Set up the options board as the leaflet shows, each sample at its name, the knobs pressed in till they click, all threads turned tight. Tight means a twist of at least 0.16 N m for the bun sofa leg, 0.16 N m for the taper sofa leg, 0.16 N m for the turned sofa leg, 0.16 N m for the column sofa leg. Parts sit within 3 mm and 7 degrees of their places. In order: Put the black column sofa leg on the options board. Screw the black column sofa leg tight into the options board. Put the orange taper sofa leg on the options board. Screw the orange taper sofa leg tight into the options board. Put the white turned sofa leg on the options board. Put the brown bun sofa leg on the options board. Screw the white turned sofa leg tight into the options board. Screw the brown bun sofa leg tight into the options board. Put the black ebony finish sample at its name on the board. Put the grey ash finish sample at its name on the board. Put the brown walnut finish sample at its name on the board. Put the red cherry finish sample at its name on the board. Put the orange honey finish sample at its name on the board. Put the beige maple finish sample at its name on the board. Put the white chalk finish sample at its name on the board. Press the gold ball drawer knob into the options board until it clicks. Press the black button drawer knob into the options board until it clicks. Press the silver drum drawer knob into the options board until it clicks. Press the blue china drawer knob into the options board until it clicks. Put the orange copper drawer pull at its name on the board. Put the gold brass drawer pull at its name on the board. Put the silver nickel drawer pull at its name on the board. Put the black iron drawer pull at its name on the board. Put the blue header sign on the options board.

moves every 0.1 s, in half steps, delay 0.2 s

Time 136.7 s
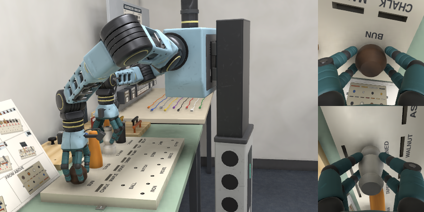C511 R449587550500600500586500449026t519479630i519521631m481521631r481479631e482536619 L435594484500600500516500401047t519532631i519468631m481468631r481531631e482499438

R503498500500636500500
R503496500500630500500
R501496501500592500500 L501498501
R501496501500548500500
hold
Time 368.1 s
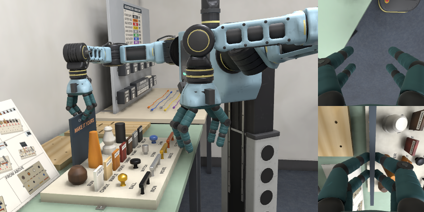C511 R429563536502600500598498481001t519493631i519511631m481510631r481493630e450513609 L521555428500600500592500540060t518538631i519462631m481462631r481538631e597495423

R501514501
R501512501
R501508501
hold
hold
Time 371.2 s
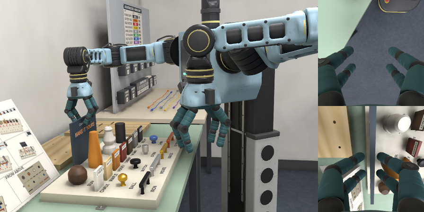C511 R429564536502600500598498481035t519474631i519525631m481525632r481475631e450514610 L521555428500600500592500540060t518538631i519462631m481462631r481538631e597495423

R512456541500506500500
R522462574500512500500
R531470601501516501500
R538482622501520501500
R542492632501522501500
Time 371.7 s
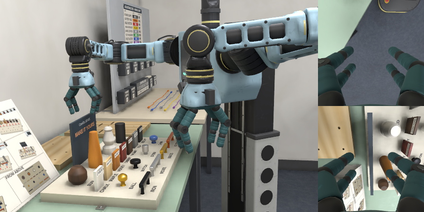C511 R432555546501600500597499475059t519462631i519538631m481538631r481462631e454511619 L521555428500600500592500540060t518538631i519462631m481462631r481538631e597495423

R545500635500524500500
R546504631500522500500
R544506617500518500500
R538504599503512500500
R529504572
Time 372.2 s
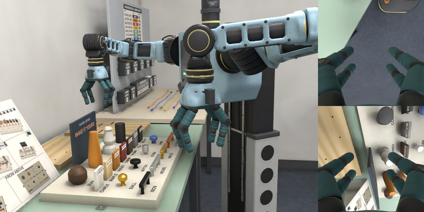C511 R440554571500600499592500461059t519462631i519538631m481538631r481462631e473510643 L521555429500600500592500540060t518538631i519462631m481462631r481538631e597495423

R521502547
R511502526
R506500511
hold
hold
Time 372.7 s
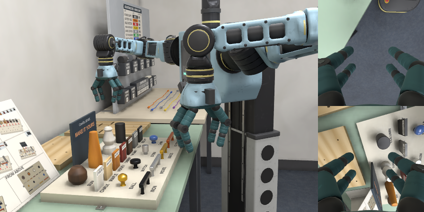C511 R445555584500600500591500458059t519462631i519538631m481538631r481462631e484509650 L521555429500600500592500540060t518538631i519462631m481462631r481538631e597495423

hold
hold
hold
hold
hold
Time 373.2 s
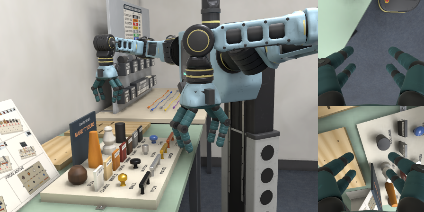C511 R445555584500600500591500458059t519462631i519538631m481538631r481462631e483509650 L521555429500600500592500540060t518538631i519462631m481462631r481538631e597495423

hold
hold
hold
hold
hold
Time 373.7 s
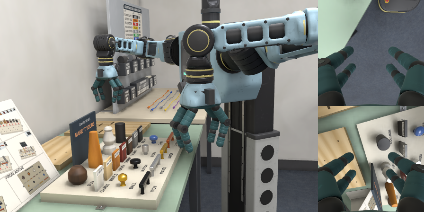C511 R445555584500600500591500458059t519462631i519538631m481538631r481462631e483509650 L521555429500600500592500540060t518538631i519462631m481462631r481538631e597495423

done
